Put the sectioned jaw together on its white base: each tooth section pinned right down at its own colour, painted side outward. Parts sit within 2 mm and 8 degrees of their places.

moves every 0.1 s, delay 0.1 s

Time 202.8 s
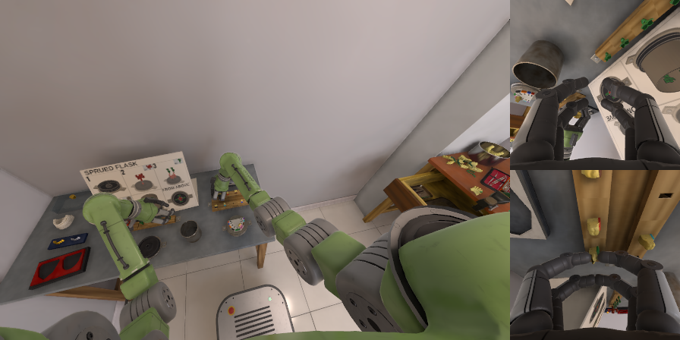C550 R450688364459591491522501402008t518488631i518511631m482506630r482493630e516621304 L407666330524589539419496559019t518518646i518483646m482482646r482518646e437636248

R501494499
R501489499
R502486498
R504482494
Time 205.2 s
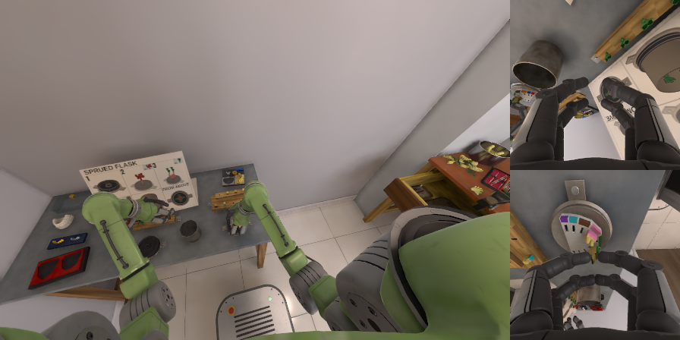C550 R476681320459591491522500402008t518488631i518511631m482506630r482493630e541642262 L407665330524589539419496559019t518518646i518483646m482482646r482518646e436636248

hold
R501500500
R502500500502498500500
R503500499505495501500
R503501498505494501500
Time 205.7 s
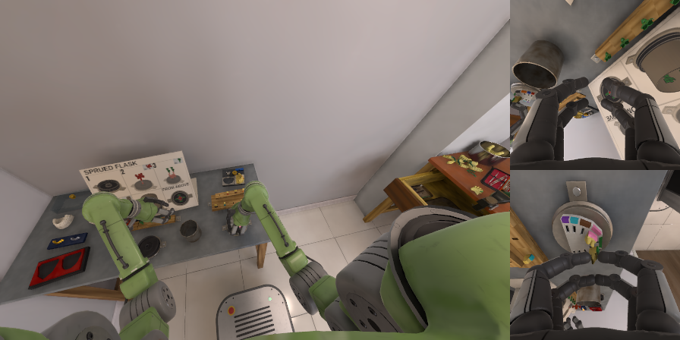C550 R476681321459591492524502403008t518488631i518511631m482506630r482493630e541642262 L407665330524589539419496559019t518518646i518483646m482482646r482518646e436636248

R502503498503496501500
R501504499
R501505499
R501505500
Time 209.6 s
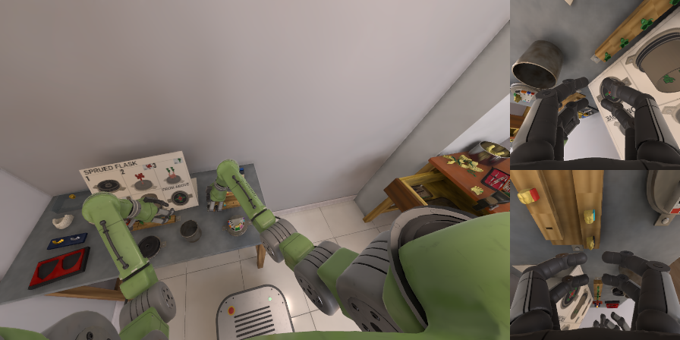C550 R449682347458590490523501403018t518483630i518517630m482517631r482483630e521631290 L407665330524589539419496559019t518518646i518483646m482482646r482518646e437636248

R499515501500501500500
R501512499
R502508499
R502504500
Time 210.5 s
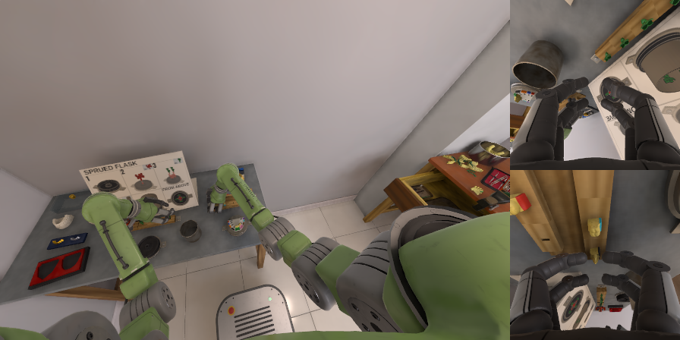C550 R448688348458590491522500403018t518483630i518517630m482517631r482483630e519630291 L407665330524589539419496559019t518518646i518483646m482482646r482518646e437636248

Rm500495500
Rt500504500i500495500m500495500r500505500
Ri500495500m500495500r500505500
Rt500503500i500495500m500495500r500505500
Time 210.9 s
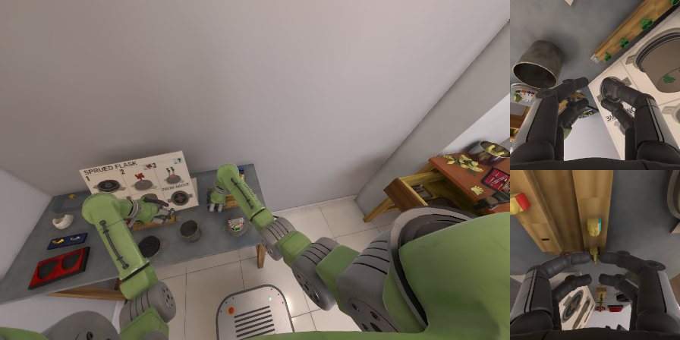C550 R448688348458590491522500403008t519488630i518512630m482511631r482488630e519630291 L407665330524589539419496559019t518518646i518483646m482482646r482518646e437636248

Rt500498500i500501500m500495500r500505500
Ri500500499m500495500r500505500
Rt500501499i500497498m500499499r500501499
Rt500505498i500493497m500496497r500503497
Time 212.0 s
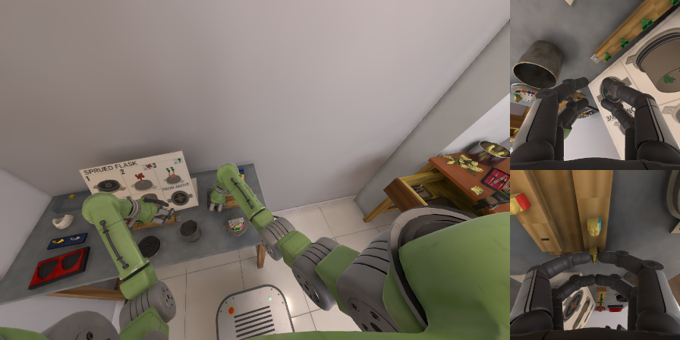C550 R448688348458590491522500403008t519488631i518512631m482506630r482493630e519630291 L407665330524589539419496559019t518518646i518483646m482482646r482518646e437636248

hold
hold
R500498500
R500495500
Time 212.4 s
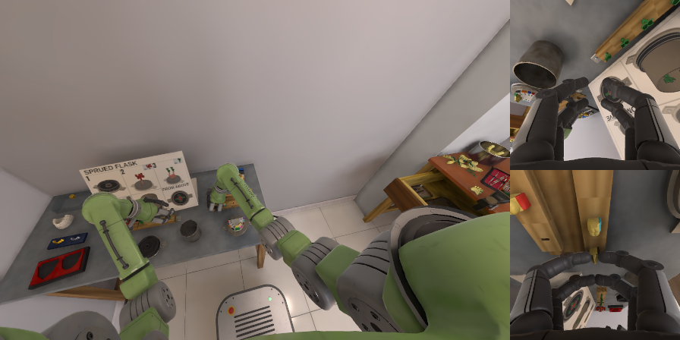C550 R448688348458590491522500403008t519488631i518512631m482506630r482493630e519630291 L407665330524589539419496559019t518518646i518483646m482482646r482518646e436636248

R500490499
R502485498500501500500
R505481495500504500500
R509479492500508500500
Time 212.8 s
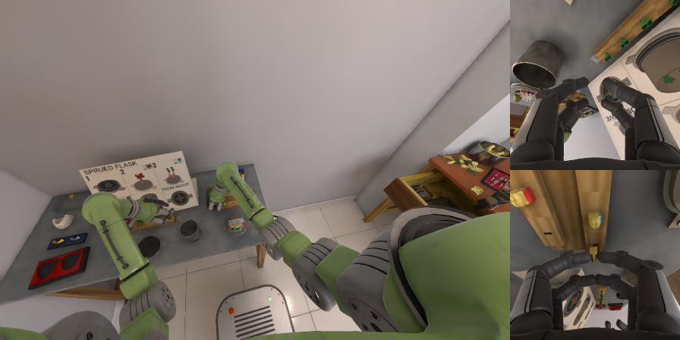C550 R448685348458590491522500402007t519488631i518512631m482506630r482493630e520630291 L407665330524589539419496559019t518518646i518483646m482482646r482518646e437636248

R515481485500512500500
R521483480500516500500
R526488475499517500500
R529491472499517500500
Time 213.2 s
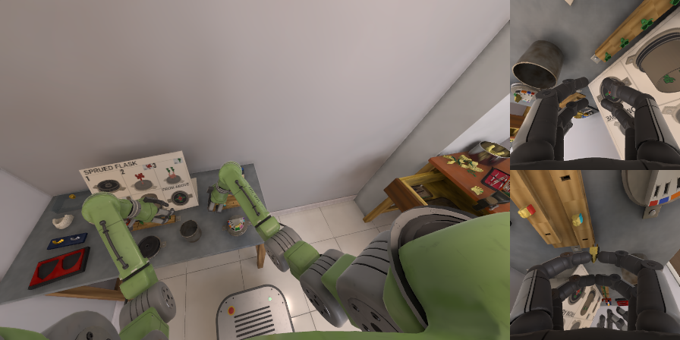C550 R453677343457590498506501400007t519488631i518511631m482506630r482493630e525634283 L407665330524589539419496559019t518518646i518483646m482482646r482518646e437636248

R530496471499517500500
R530498471500518500500
R527502473500518500500e525511465
R523504476500517500500e522509469
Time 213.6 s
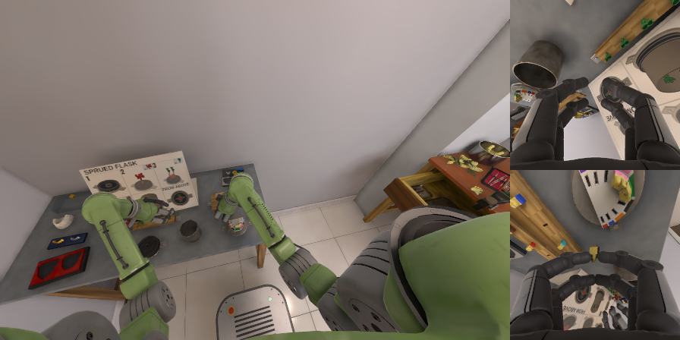C550 R465675333458590509481500402007t519488631i518511631m482506630r482493630e536639268 L407665330524589539419496559019t518518646i518483646m482482646r482518646e436636248

R517507482499517500500e518506475
R512508488500517500500e514503481
R506512494500514500500
R503513498500511500500
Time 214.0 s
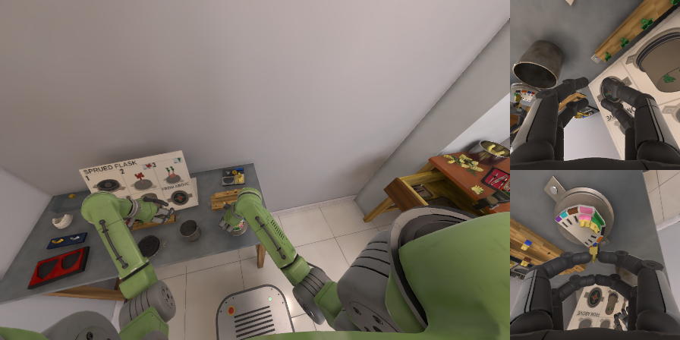C550 R472676326461590519457500410007t519488631i518511631m482506630r482493630e544641257 L407664330524589539419496559019t518518646i518483646m482482646r482518646e436635249

R501510499
R500506499500502500500
hold
R501501499
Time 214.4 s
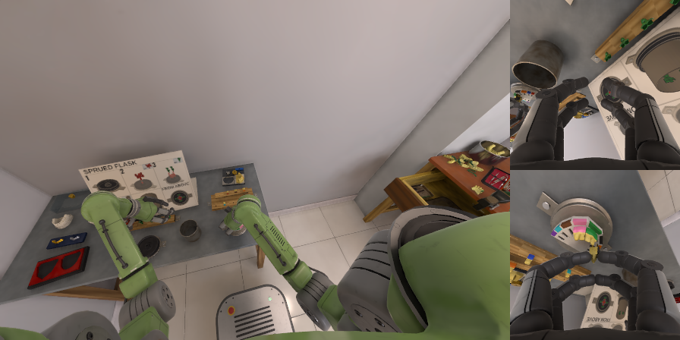C550 R472680325463590522448500414007t519488631i518511631m482506630r482493630e545642255 L407664330524589539419496559019t518518646i518483646m482482646r482518646e436635249

R501500499500500500500
hold
R501499499
R502500498504497500500
R503500497508495500500
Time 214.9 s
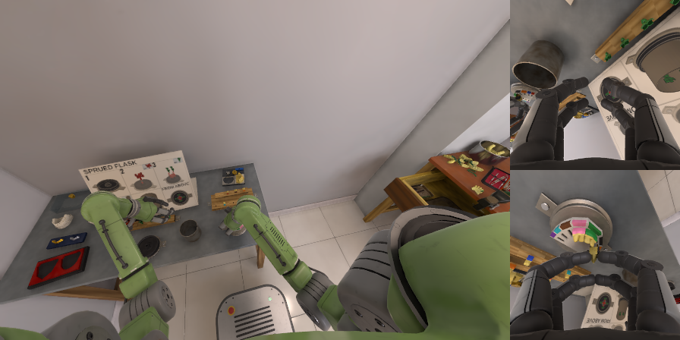C550 R472680325463590523448501414007t519488631i518511631m482506630r482493630e545642255 L407664330524589539419496559019t518518646i518483646m482482646r482518646e436635249

R502501496507495500500
R501500498503498501500
R501503499
R501504500
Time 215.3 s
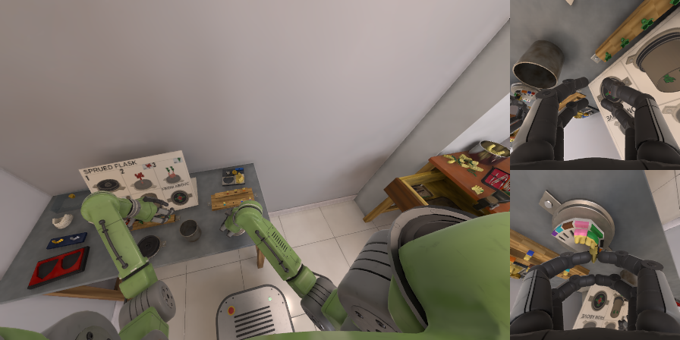C550 R473681325461588527453507412007t519488631i518511631m482506630r482493630e548642252 L407664330524589539419496559019t518518646i518483646m482482646r482518646e436635249

R500505499
R501505499
hold
hold
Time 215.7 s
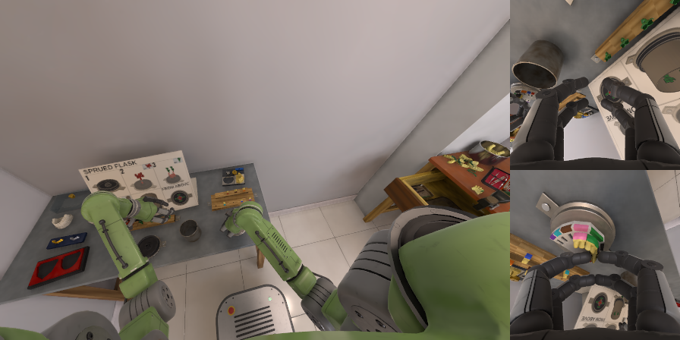C550 R473683325461588527453506412007t519488631i518511631m482506630r482493630e548643251 L407664330524589539419496559019t518518646i518483646m482482646r482518646e436635249

hold
R500503499t500506497i500489494m500493496r500507496
R500506499t500510494i500484490m500488492r500512492
R501508499t500511493i500482488m500486490r500514491
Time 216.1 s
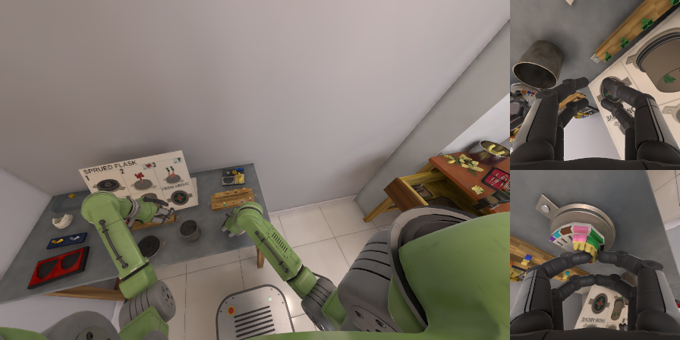C550 R473684325462588527453507412007t519488631i518511631m482506630r482494629e548643252 L407664330524589539419496559019t518518646i518483646m482482646r482518646e436635249

R501509499
R500510499m500487491
R500511499i500482489
R500511499
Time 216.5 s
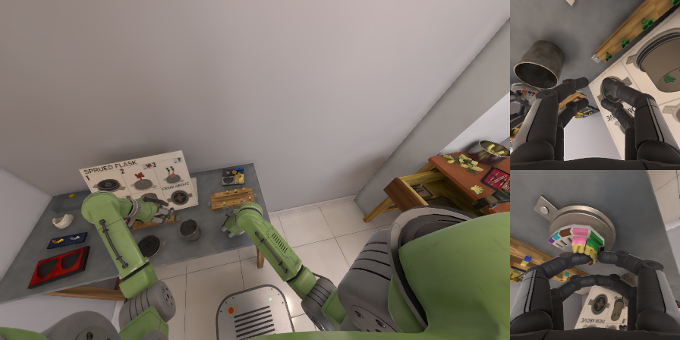C550 R473684325461588528453507412008t519488629i518512630m482505629r482494629e548643252 L407664330524589539419496559019t518518646i518483646m482482646r482518646e436635249

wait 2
R501506499t500506498i500490496m500493496r500507496
R501501499t500500501i500499500m500499500r500501500
R501499499t500499500i500501500m500501500r500499500
R500497499t500498500i500502500m500501500r500499500
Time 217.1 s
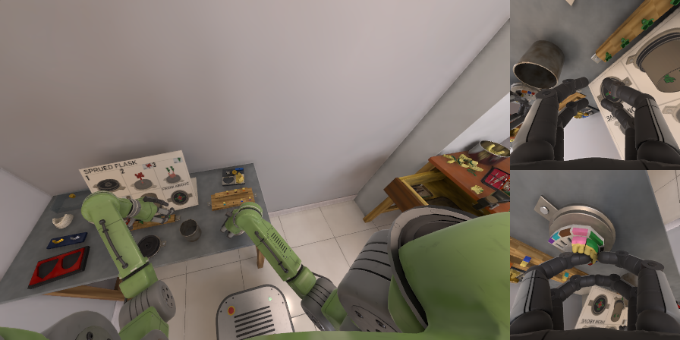C550 R473684325462589527453507412008t519487629i518511630m482506630r482494629e548643252 L407664330524589539419496559019t518518646i518483646m482482646r482518646e436635249

R500493499t500497499i500503500m500502499r500498499
R501489500t500495500i500505500m500507500r500492500
R503487506500496500500t500496501m500510501r500491501
R504486514499492499500t500499501
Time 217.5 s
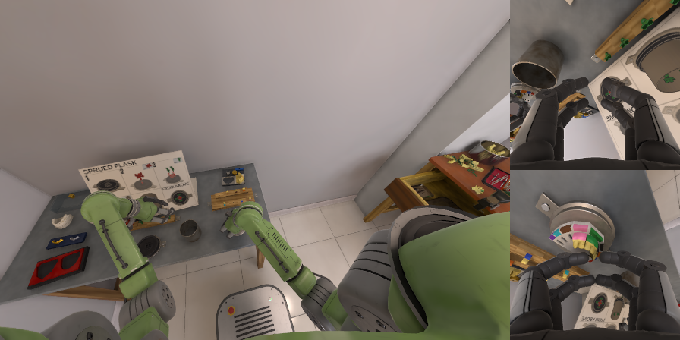C550 R473682324462588527453506412014t519484629i518514630m482509629r482491629e548642251 L407664330524589539419496559019t518518646i518483646m482482646r482518646e436635248

R505487527499488499500t500500501i500502501r500496501
R506489538498486499500r500498501
R509493548498484499500
R511496553499484499500
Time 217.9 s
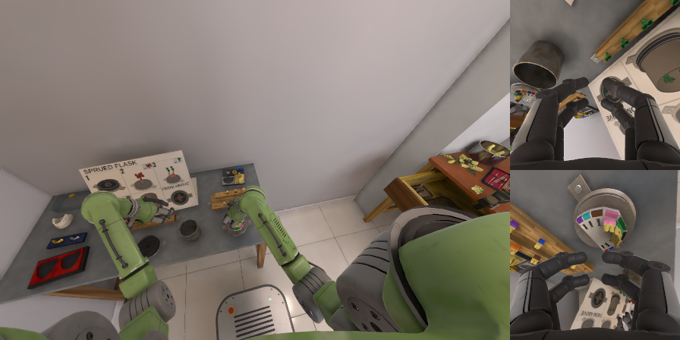C550 R475677335459589520467505406019t519482630i518517630m482517631r482484630e542641261 L407664330524589539419496559019t518518646i518483646m482482646r482518646e436635249

R512500555499484499500r500499500
R512503554499484499500
R510506550499484499500
R509508543499484499500
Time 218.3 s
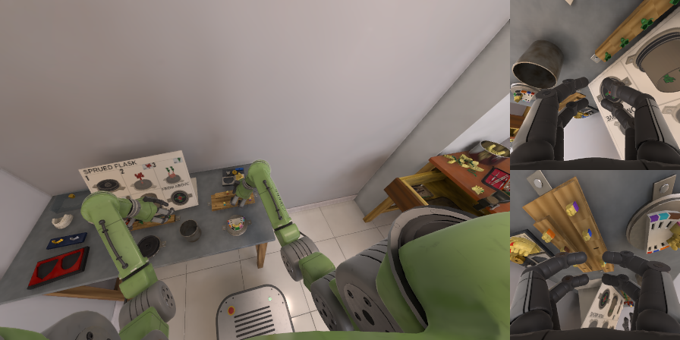C550 R479677356457590507490503401019t519482630i518518631m482517631r482483631e535636282 L407664330524589539419496559019t518518646i518483646m482482646r482518646e436635248

R507511532499484499500
R505513521499485498500
R502514509499488498500
R501514502500491499500
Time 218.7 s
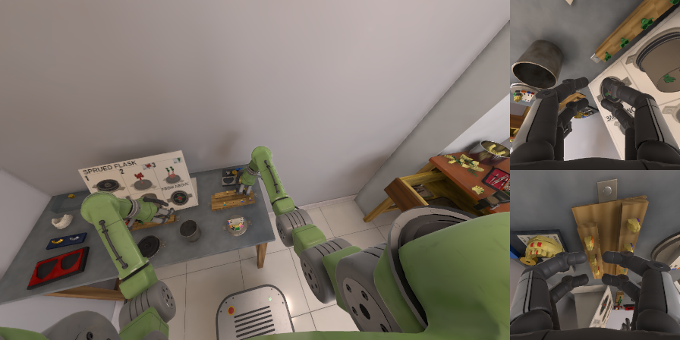C550 R481683371458591493515500401019t519482630i518518631m482517631r482482631e531626302 L407664329524589539419496559019t518518646i518483646m482482646r482518646e436635248

R501512498500495500500
R501508498501498500500
hold
hold
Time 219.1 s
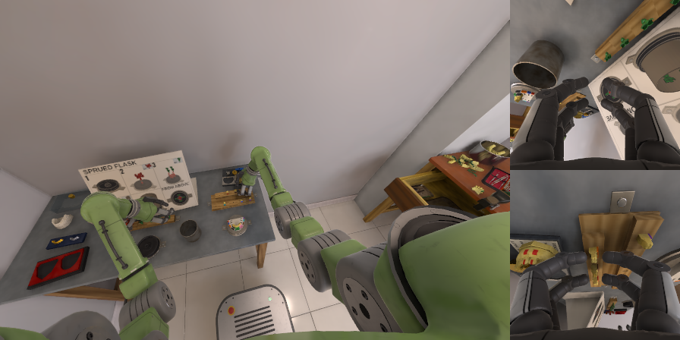C550 R482687371459591491522500402019t519482630i518518631m482517631r482482631e531626303 L407664329524589539419496559019t518518646i518483646m482482646r482518646e436635248

R500499500
hold
hold
Rt500503500i500497500m500497500r500503500
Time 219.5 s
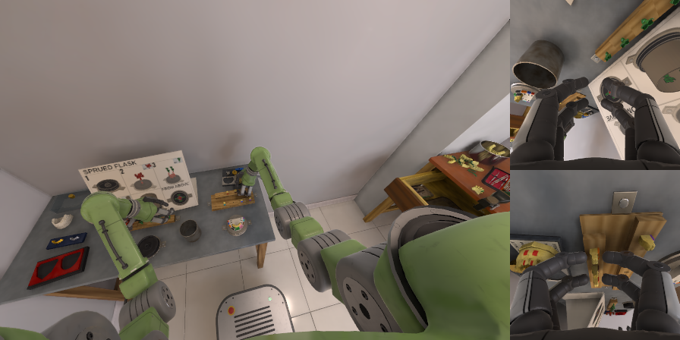C550 R481687371459591491522500402019t519482630i518518631m482517631r482482631e531626303 L407664330524589539419496559019t518518646i518483646m482482646r482518646e436635248

Rt500505500i500495500m500495500r500505500
Ri500495500m500495500r500505500
Rt500504500i500495500m500495500r500505500
Rt500503500i500495500m500495500r500505500
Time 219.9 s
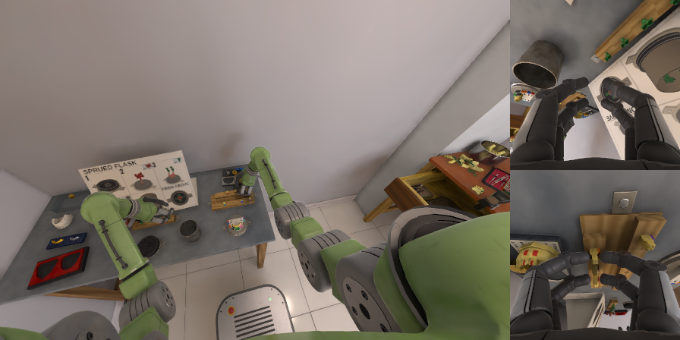C550 R481687371459591491522500402010t519487630i518513631m482513631r482487631e531626303 L407664330524589539419496559019t518518646i518483646m482482646r482518646e436635248

Rt500503500i500495500m500495500r500505500
Rt500498500i500500499m500495500r500505500
Ri500500499m500495500r500505500
Rt500502499i500496498m500498499r500502499
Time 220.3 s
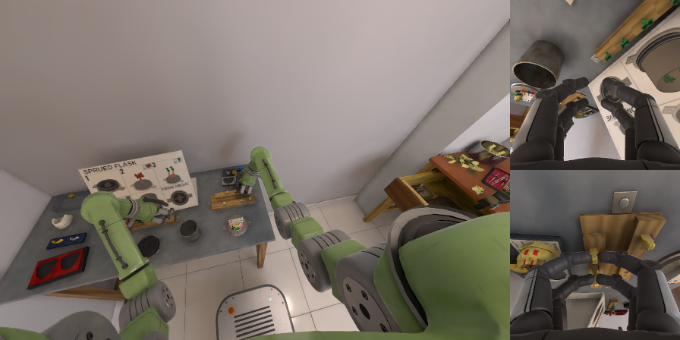C550 R481687371459591491522500402008t519488631i518512632m482508631r482492631e531626303 L407664330524589539419496559019t518518646i518483646m482482646r482518646e436635248

Rt500505498i500493497m500496497r500504497
hold
Ri500493497
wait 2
R501497499
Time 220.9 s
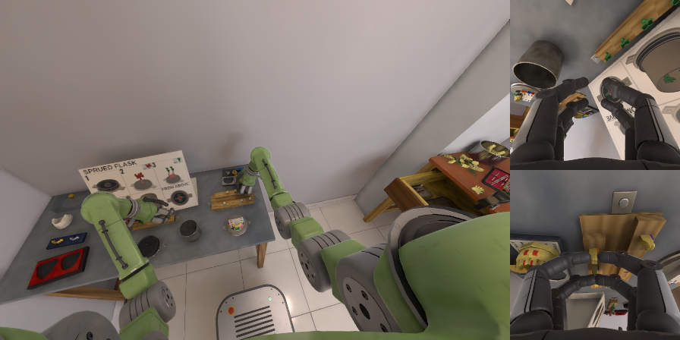C550 R481687371459591491522500402008t519488631i518511631m482506630r482494630e531626303 L407664330524589539419496559019t518518646i518483646m482482646r482518646e436635248

R501494499
R501490499
R500486498500501500500
R500482494500504500500
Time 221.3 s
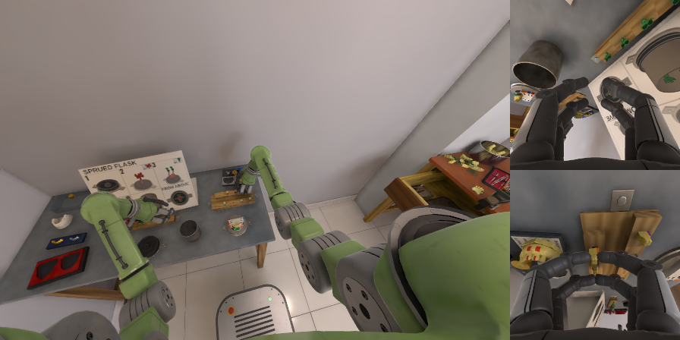C550 R481685371459591491521500402008t519488631i518511631m482506630r482494630e531626303 L407664329524589539419496559019t518518646i518483646m482482646r482518646e436635248

R498479490500509500500
R497480482500514500500
R495483475499518500500
R494488469499519500500
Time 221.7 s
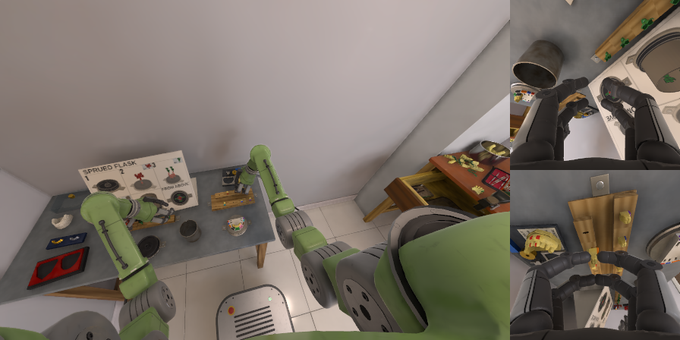C550 R480676365459591499503500400008t519488631i518511631m482506630r482494630e532630293 L407664329524589539419496559019t518518646i518483646m482482646r482518646e436635248

R493491466500520500500
R492495464500520501500
R493498464499520501500
R493500465499520500500
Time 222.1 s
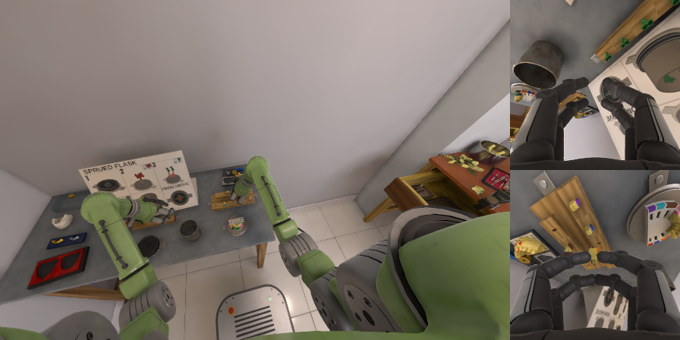C550 R477674353459591510478500402008t519488631i518511631m482506630r482494630e534635281 L407664330524589539419496559019t518518646i518483646m482482646r482518646e436635248

R493500465500520500500
R492500465500519500500
R492500465499519500500
R493501468500520500500
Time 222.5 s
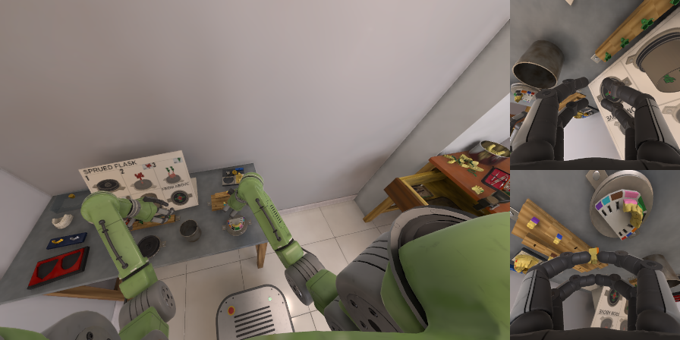C550 R474674338465591522448500414008t519488631i518511631m482506630r482494630e539639264 L407664330524589539419496559019t518518646i518483646m482482646r482518646e436635248

R494504472500520500500
R496507479500520501500
R497508486499519501500
R499511492499516500500
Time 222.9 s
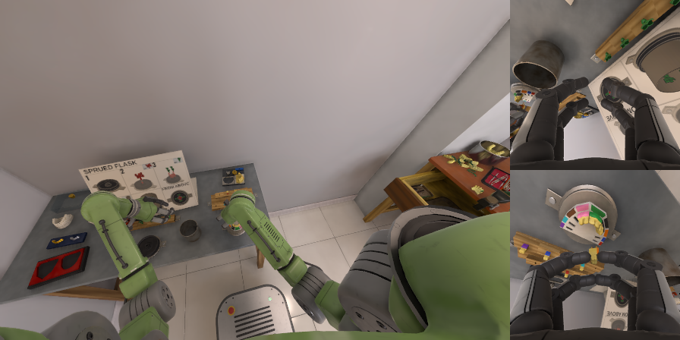C550 R472676330471591530429500430008t519488631i518511631m482506630r482494630e542639258 L407664330524589539419496559019t518518646i518483646m482482646r482518646e436635249

R500512497500512500500
R501510499500507500500
R500506499
Re500505500
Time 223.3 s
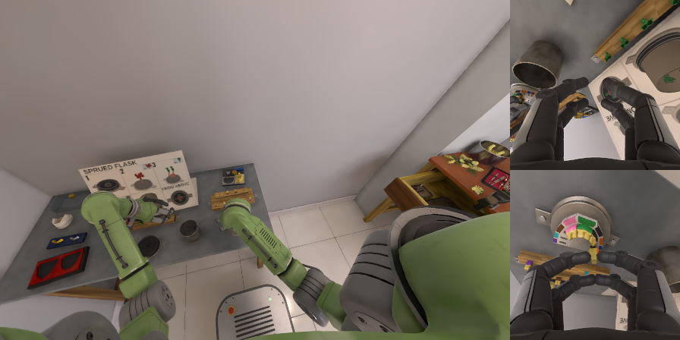C550 R472680329476591533419500442008t519488631i518511631m482506630r482494630e543640257 L407664330524589539419496559019t518518646i518483646m482482646r482518646e436635248

hold
hold
hold
R502500499
R503501498
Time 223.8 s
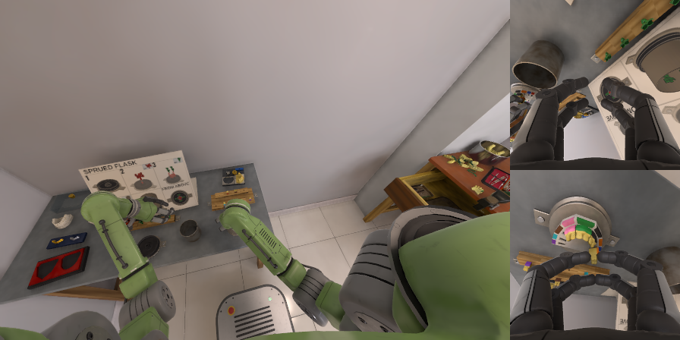C550 R472680329476591533419500441008t519488631i518511631m482506630r482494630e543640257 L407664330524589539419496559019t518518646i518483646m482482646r482518646e436635249

R503502498
R502503499
R501504499
R501505499
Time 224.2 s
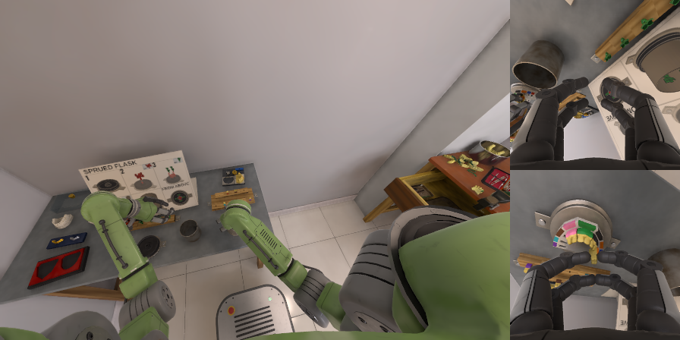C550 R472682328476591533419500441008t519488631i518511631m482506630r482494630e543641256 L407664330524589539419496559019t518518646i518483646m482482646r482518646e436635249

R501505499
R501505499
R501503499501501500500
hold
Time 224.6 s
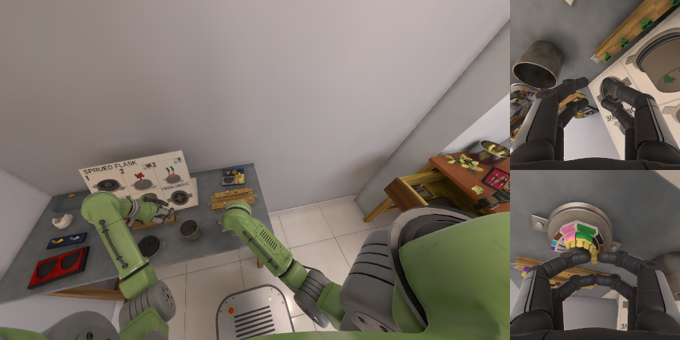C550 R472684328476591533419500441008t519488631i518511631m482506630r482494630e543641256 L407664330524589539419496559019t518518646i518483646m482482646r482518646e436635249

hold
R501503499t500505497i500491495m500495497r500505497
R501505499t500508495i500486492m500490494r500509494
R501507499t500512493i500481488m500486490r500514490
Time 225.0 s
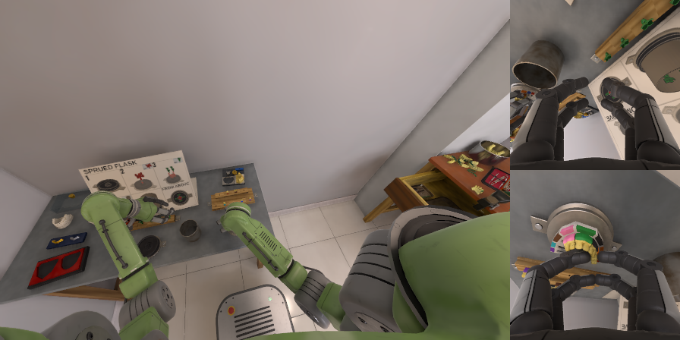C550 R472684328476591534419501442008t519488631i518511631m482506630r482494630e544641256 L407664330524589539419496559019t518518646i518483646m482482646r482518646e436635249

R501508499
R501510499r500514491
R501511499
R502511499
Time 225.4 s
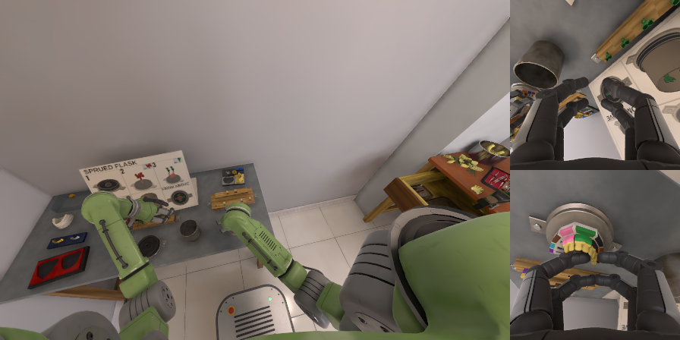C550 R472685329476591534419500442008t519487631i518511630m482506629r482494629e543641257 L407664330524589539419496559019t518518646i518483646m482482646r482518646e436635249

hold
hold
hold
R502503499t500506497i500490495m500493496r500507496
R502498499t500501500i500499500m500499500r500501500
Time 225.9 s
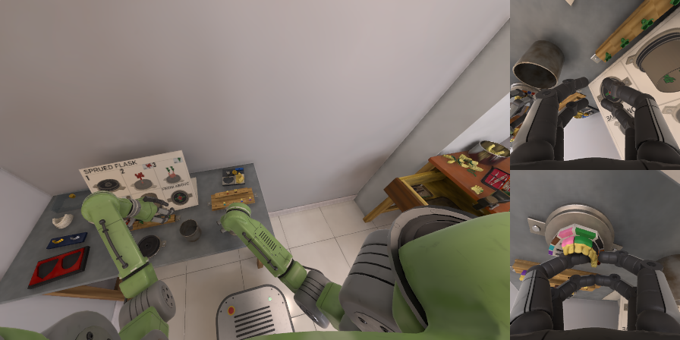C550 R472686329476591534419500442008t519488630i518511631m482506629r482494629e543641256 L407664330524589539419496559019t518518646i518483646m482482646r482518646e436635249

R501496499t500499500i500501500m500501500r500499500
R501494499t500498500i500501500m500502500r500498500
R501492498t500497500i500502500m500502500r500498500
R501490499500499501500t500497500i500503500m500503500r500497500
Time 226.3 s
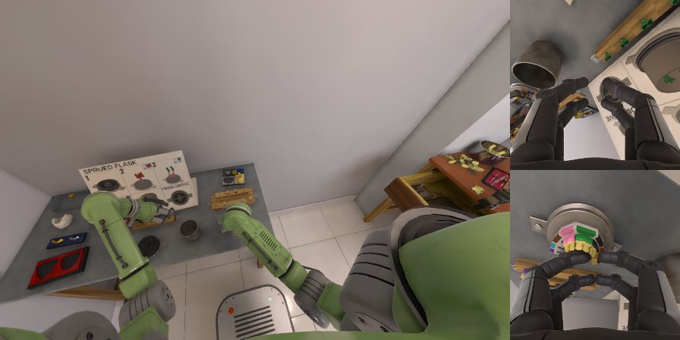C550 R473684328476591534419501442010t519486630i518512631m482507630r482492630e544641256 L407664330524589539419496559019t518518646i518483646m482482646r482518646e436635248

R502488502500495501500t500495500i500505500m500509500r500491500
R503486506500491500500t500498500
R504486510500486500500m500507501r500494501
R504488515500482501500r500497501
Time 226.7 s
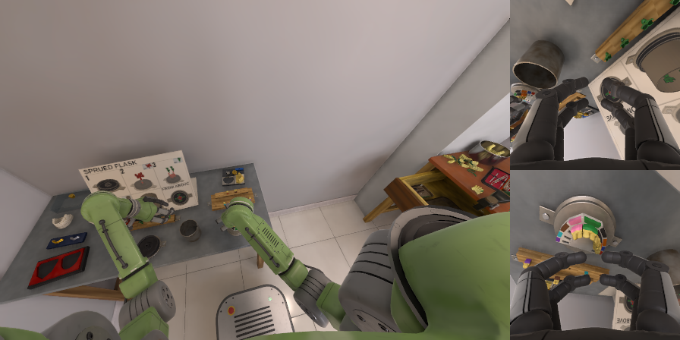C550 R473679330473591532424500435019t519482631i518517631m482515630r482485630e543640257 L407664330524589539419496559019t518518646i518483646m482482646r482518646e436635249

R506492519500480500500
R507496521501480500500m500501500
R508498521501480500500
R507499521500480501500
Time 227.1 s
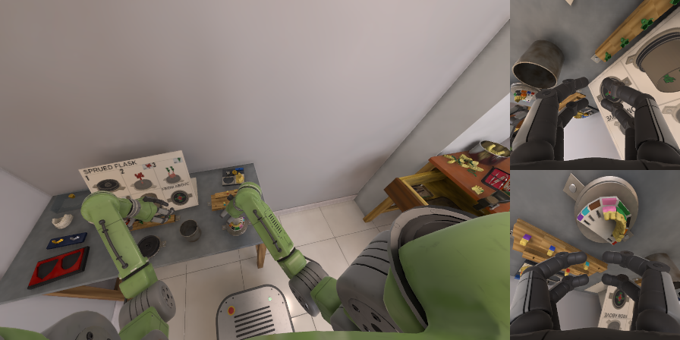C550 R475677337465591523445500417019t519482631i518518631m482517631r482483631e541640261 L407664330524589539419496559019t518518646i518483646m482482646r482518646e436635249

R507499522500479501500
R507499522500480500500
R507501522501480500500
R507503521501480500500
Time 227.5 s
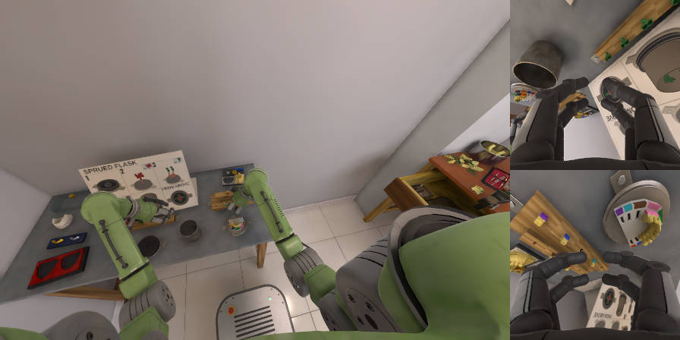C550 R477677346459590512471499404019t519482631i518518631m482517631r482483631e537638271 L407664330524589539419496559019t518518646i518483646m482482646r482518646e436635248

R506506520500480500500
R505508517500480500500
R504511512500480500500
R504513508501481501500
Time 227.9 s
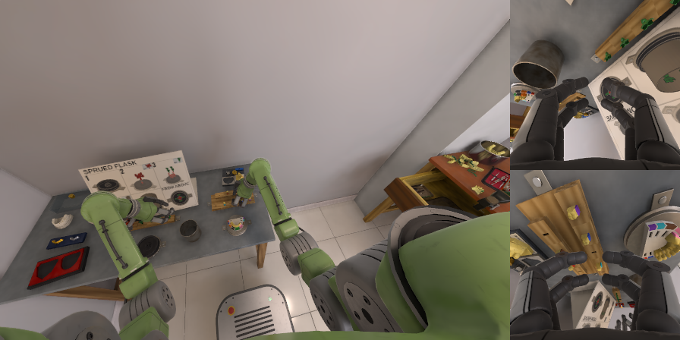C550 R479680354457590499500499400019t519482631i518518631m482517631r482483631e535635282 L407664330524589539419496559019t518518646i518483646m482482646r482518646e436635248

R502514504501484501500
R501515501501487500500
R501512499
R501507499500498500500
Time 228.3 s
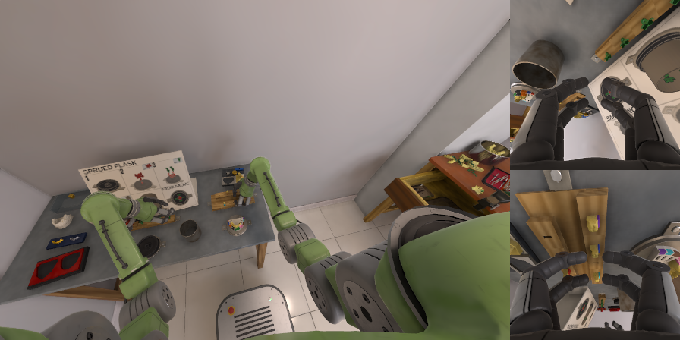C550 R480686355458590490522500402019t519482631i518518631m482517631r482483631e533633289 L407664330524589539419496559019t518518646i518483646m482482646r482518646e436635248

R500503499500500500500
hold
hold
R501499499
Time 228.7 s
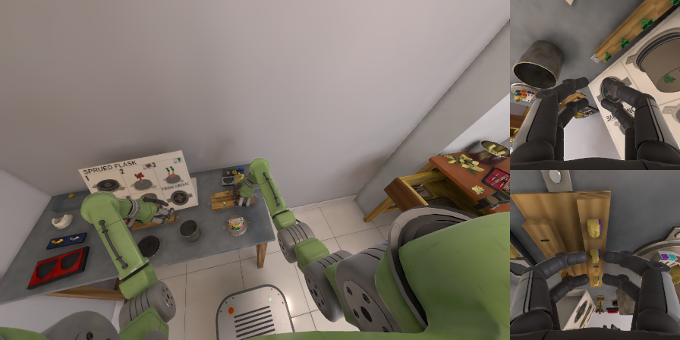C550 R479687355458590490522500402019t519482631i518518631m482517631r482483631e533634289 L407664330524589539419496559019t518518646i518483646m482482646r482518646e436635248

Rt500503500i500497500m500497500r500503500
Rt500505500i500494500m500495500r500505500
Rm500495500r500505500
Rt500504500i500494500m500495500r500505500
Rt500503500i500494500m500495500r500505500
